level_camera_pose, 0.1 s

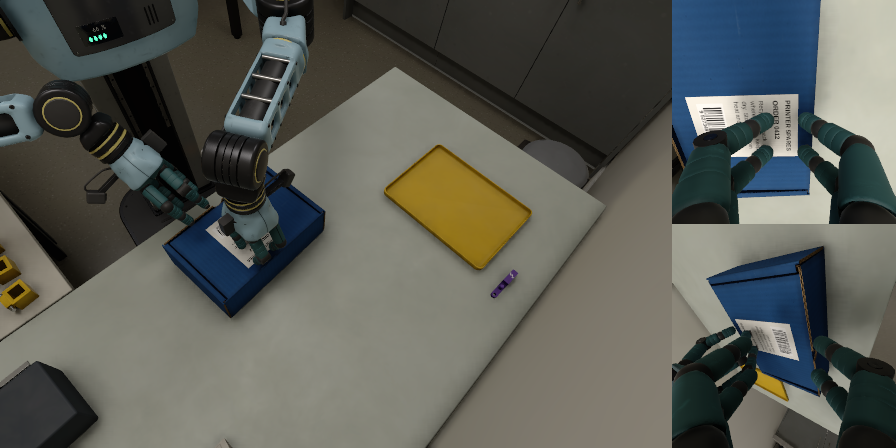R -216 606 394, 60 79 -16, -47 50 73, 57, tips 19 -38 132, 19 36 132, -19 36 132, -19 -36 132. L -99 642 337, 1 100 -1, 72 -2 -69, 22, tips 19 21 132, 19 -17 131, -19 -19 131, -19 22 132. Base. Camera 739, 5 86 51, 100 -6 0
R446652348560579484453550573057t500500500i500500500m500500500r500500500 L475661334501600499572498431022t500500500i500500500m500500500r500500500 B500500500

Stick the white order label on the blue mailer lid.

R440647337553584487447545572081t500489499i500513500m500513499r500487499 L470656339501600499574498432026t500500499i500496500m500498500r500499499
